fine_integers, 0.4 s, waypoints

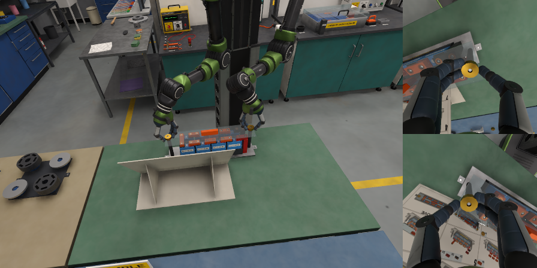R 275 -513 148, -1 1 -100, -38 92 2, 26, tips 0 -26 146, 12 17 148, -12 17 147. L 359 -134 148, 0 -1 -100, 60 80 0, 25, tips 0 24 145, 12 -18 147, -12 -18 147. Base. Camera 1054 -543 859, -71 17 -69, 30 95 -7
27451,-51320,14753,6092,-30766,-245,2594,0,-2616,14560,1152,1657,14783,-1152,1720,14724,35909,-13417,14818,9976,29749,-99,2486,0,2367,14544,1152,-1815,14712,-1151,-1843,14700,0,0,0

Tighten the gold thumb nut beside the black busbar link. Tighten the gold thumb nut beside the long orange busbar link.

27423,-51474,14818,-4796,-31095,-109,784,0,-1570,14215,1151,778,14392,-1152,771,14385,35948,-13407,14915,19594,24626,-74,702,0,1557,14308,1152,-891,14385,-1152,-1018,14473,-6,22,3
